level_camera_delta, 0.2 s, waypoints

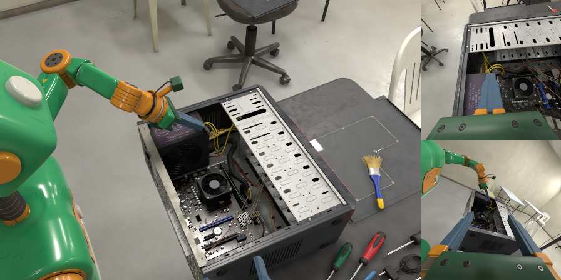R 33 600 218, -16 18 97, 88 -42 22, 80. L -33 728 647, 64 72 29, 41 0 -91, 0. Camera 908, 0 77 64, 100 0 0

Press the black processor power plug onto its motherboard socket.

R500500500500500500500 L500504501500500500502
